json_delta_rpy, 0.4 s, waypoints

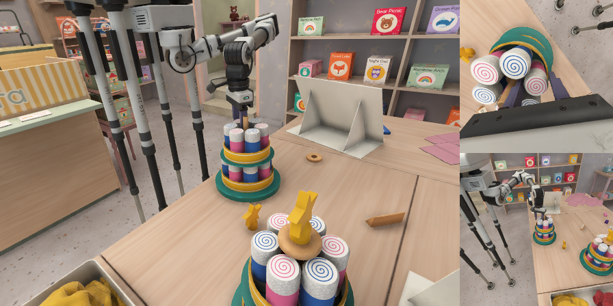R 560 -54 961, 0 0 -100, -87 49 0, 48. Base. Camera 1026 -643 1274, -58 66 -49, 77 63 -6

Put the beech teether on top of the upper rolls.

{"arm": {"position": {"x": 1.6, "y": 5.9, "z": 31.5}}, "base": {"forward": -0.1, "left": -0.2, "turn_left": 0.0}}
